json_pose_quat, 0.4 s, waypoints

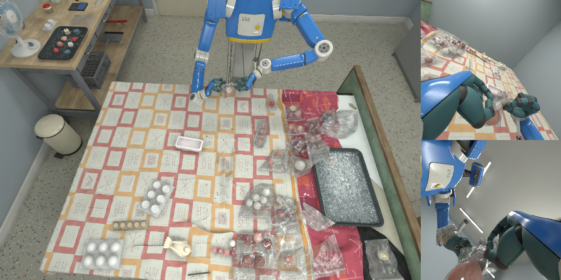R 483 -128 1027, -2 100 5, -13 -6 99, 0, tips 15 38 108, 19 50 107, 7 45 62. L 480 -82 1019, 1 -95 -30, -98 -7 20, 0, tips 12 -44 105, 19 -53 108, 6 -45 63. Base. Camera 1497 -142 2072, -51 -4 -86, -7 100 -1
{"right": {"position": [0.483, -0.128, 1.027], "rotation": [0.039, -0.050, 0.686, 0.725], "gripper": 0.000, "thumb": [0.015, 0.038, 0.108], "index": [0.019, 0.050, 0.107], "middle": [0.007, 0.045, 0.062]}, "left": {"position": [0.480, -0.082, 1.019], "rotation": [0.458, 0.629, -0.502, 0.376], "gripper": 0.000, "thumb": [0.012, -0.044, 0.105], "index": [0.019, -0.053, 0.108], "middle": [0.006, -0.045, 0.063]}, "base": [0.000, 0.000, 0.000]}

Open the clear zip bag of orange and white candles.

{"right": {"position": [0.483, -0.133, 1.027], "rotation": [0.040, -0.050, 0.686, 0.725], "thumb": [0.021, 0.060, 0.093], "index": [0.023, 0.033, 0.095], "middle": [0.007, 0.045, 0.063]}, "left": {"position": [0.480, -0.080, 1.019], "rotation": [0.458, 0.629, -0.502, 0.377], "thumb": [0.020, -0.061, 0.093], "index": [0.023, -0.036, 0.095]}}
